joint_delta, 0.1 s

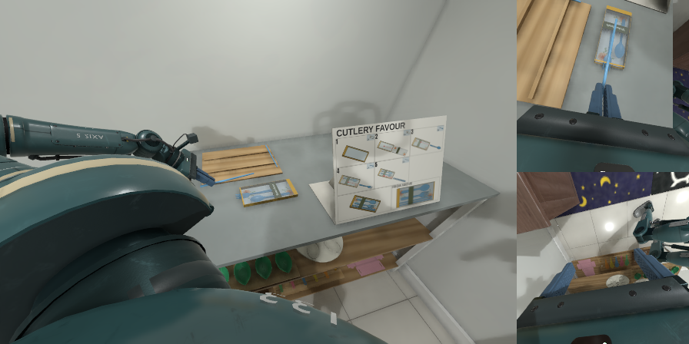R joints 12 135 -42 115 -41 53 104, 286 -481 166, 8 16 -98, -87 49 1, 107. L joints 63 127 -92 122 -47 34 -66, 273 467 96, 55 -32 -77, -51 -86 -1, 5. Torso joints 329. Base. Head 45 40. Camera 90 60 487, 54 54 -64, 71 -71 0

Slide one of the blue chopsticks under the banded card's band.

L510518445480501510445496 B500500500
